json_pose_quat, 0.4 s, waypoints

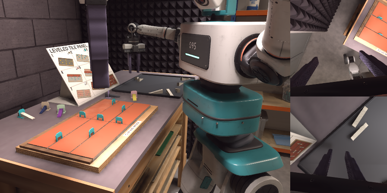R 197 -713 987, 1 1 -100, -100 -9 -1, 40. L 458 267 1192, 0 0 -100, 0 -100 0, 128. Base. Camera 475 686 1277, -23 -92 -31, -97 24 -1
{"right": {"position": [0.197, -0.713, 0.987], "rotation": [0.006, -0.739, 0.673, 0.000], "gripper": 0.040}, "left": {"position": [0.458, 0.267, 1.192], "rotation": [0.001, 1.000, 0.001, 0.001], "gripper": 0.128}, "base": [0.000, 0.000, 0.000]}

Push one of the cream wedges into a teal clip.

{"right": {"position": [0.164, -0.811, 0.976], "rotation": [0.001, -0.581, 0.814, -0.002]}, "left": {"position": [0.458, 0.267, 1.193]}}
